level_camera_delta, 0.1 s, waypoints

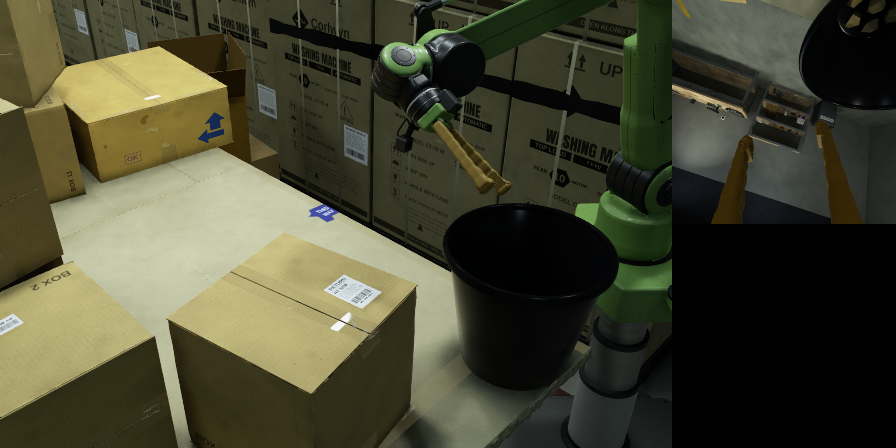R 241 544 962, 57 50 -65, 46 47 76, 93. Camera 1912, -1 54 84, 100 2 0

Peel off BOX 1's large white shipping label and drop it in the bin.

R468521470493468543495
